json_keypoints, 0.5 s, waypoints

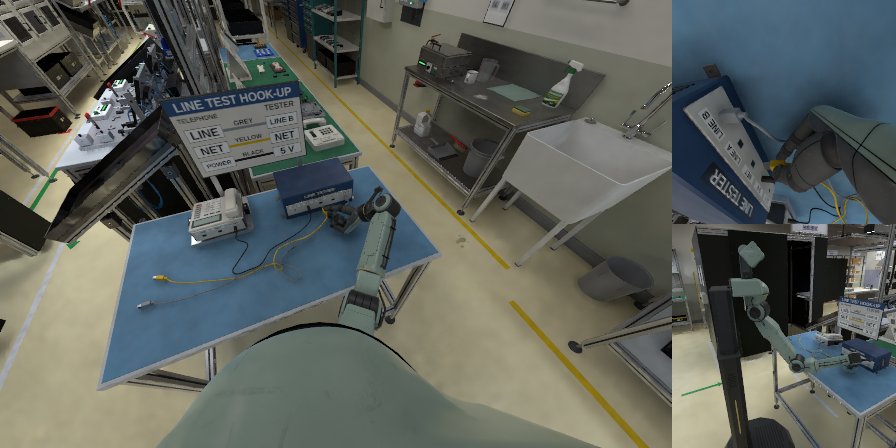R 713 -107 50, 58 81 -5, -10 1 -99, 1, tips 18 41 149, 22 67 151, 8 54 76, -13 51 68. Base. Head -12 50. Camera 106 -16 715, 63 -13 -77, -20 -98 0
{"arm": {"points": [642.6, -203.7, 55.3, 713.8, -106.7, 59.8, 711.8, -106.4, 39.4], "thumb": [18.4, 40.8, 148.5], "index": [22.5, 66.8, 150.8], "middle": [8.1, 54.1, 76.0], "ring": [-13.4, 51.5, 67.9]}, "base": [0.0, 0.0, 0.000], "head": [-0.201, 0.878]}

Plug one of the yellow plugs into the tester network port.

{"arm": {"points": [655.2, -201.0, 56.2, 727.0, -104.4, 59.2, 725.0, -104.3, 39.3], "thumb": [20.6, 57.0, 143.7], "index": [24.6, 50.7, 144.8], "middle": [8.1, 53.3, 76.5], "ring": [-13.4, 51.6, 68.0]}, "base": [0.1, 0.0, 0.000], "head": [-0.196, 0.878]}
